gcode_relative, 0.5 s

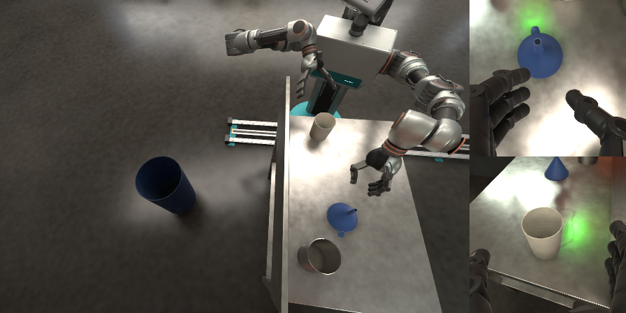R 452 -51 663, 66 56 -51, 65 -76 0, 126, tips 0 -76 145, 23 74 147, 0 74 146, -23 74 147. L 787 220 658, 41 -2 -91, -4 -100 0, 39, tips 0 30 145, 23 -27 146, 0 -28 146, -23 -28 146. Base. Camera 1185 -12 1368, -38 -26 -89, -47 88 -6

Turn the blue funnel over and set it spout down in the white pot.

T2 G91 G1 X22.2 Y4.2 Z-2.3 A0.1 B-4.9 C0.0 S31.3
T2 M100 (thumb) 0.0 -4.8 0.2
T2 M100 (index) 0.0 1.9 0.7
T2 M100 (middle) 0.0 1.9 0.7
T2 M100 (ring) 0.0 1.9 0.7
